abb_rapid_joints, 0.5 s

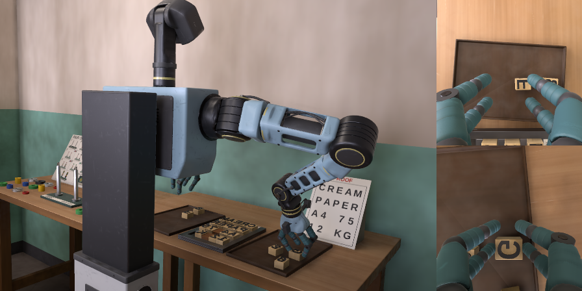R joints 73 79 -118 132 -155 56 -4, 366 -291 36, 41 -5 -91, -12 -99 0, 18, tips 19 -19 129, 19 15 128, -19 26 131, -19 -27 131. L joints 95 45 -113 120 -103 93 75, 387 224 137, 1 38 -93, 100 -1 0, 46, tips 19 31 131, 19 -31 131, -19 -32 131, -19 32 131. Torso joints 787. Base. Camera -718 -772 484, 79 60 -12, 60 -80 4
T_ROB_R: MoveAbsJ [73.0,79.0,-118.4,132.4,-154.6,56.1,-4.2], vmax, fine, tool0;
T_ROB_R: g_MoveTo 17.9;
T_ROB_R: Set_thumb [18.6,-18.9,129.2];
T_ROB_R: Set_index [18.6,15.3,128.5];
T_ROB_R: Set_middle [-18.6,25.5,130.7];
T_ROB_R: Set_ring [-18.6,-26.9,130.7];
T_ROB_L: MoveAbsJ [94.9,45.0,-113.0,119.6,-102.9,92.7,75.4], vmax, fine, tool0;
T_ROB_L: g_MoveTo 46.4;
T_ROB_L: Set_thumb [18.6,31.4,131.2];
T_ROB_L: Set_index [18.6,-31.1,131.1];
T_ROB_L: Set_middle [-18.6,-31.7,131.4];
T_ROB_L: Set_ring [-18.6,31.5,131.0];
Set_torso [786.6];
Set_base [0.0,0.0,0.0];

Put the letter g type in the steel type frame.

T_ROB_R: MoveAbsJ [75.7,82.8,-116.2,136.7,-149.8,58.8,-8.4], vmax, fine, tool0;
T_ROB_R: g_MoveTo 36.6;
T_ROB_R: Set_thumb [18.6,-26.5,131.4];
T_ROB_R: Set_index [18.6,26.3,131.4];
T_ROB_R: Set_middle [-18.6,26.8,131.5];
T_ROB_R: Set_ring [-18.6,-25.4,130.9];
T_ROB_L: g_MoveTo 46.9;
T_ROB_L: Set_thumb [18.6,31.7,131.3];
T_ROB_L: Set_index [18.6,-31.5,131.2];
T_ROB_L: Set_middle [-18.6,-31.6,131.5];
T_ROB_L: Set_ring [-18.6,31.0,131.4];
Set_base [-0.2,0.1,0.0];
